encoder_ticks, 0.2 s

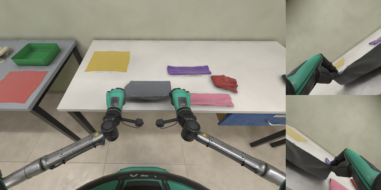R joints 6 47 -49 120 -50 -54 90, 466 -146 889, 68 1 -73, 73 1 68, 0, tips 17 46 124, 23 53 127, 6 46 126, -12 46 122, -28 49 109. L joints 12 40 -56 117 -52 -60 87, 468 102 888, 69 1 -72, -72 -1 -69, 0, tips 15 -41 125, 22 -50 125, 5 -47 126, -12 -47 122, -27 -49 109. Torso joints 311. Base. Head 0 49. Camera 104 0 1359, 61 0 -79, 0 -100 0
2122,2581,1491,3419,1476,1433,3068,0,17,46,124,23,53,127,6,46,126,-12,46,122,-28,49,109,2187,2498,1408,3381,1452,1361,3042,0,15,-41,125,22,-50,125,5,-47,126,-12,-47,122,-27,-49,109,311,0,0,2048,2049,2602

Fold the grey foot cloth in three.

2172,2581,1502,3430,1589,1427,2994,0,21,83,102,18,26,113,5,36,119,-12,46,122,-28,49,109,2228,2492,1431,3395,1556,1358,2971,0,20,-80,102,18,-26,113,5,-36,119,-12,-48,122,-27,-49,109,311,0,0,2048,2049,2602
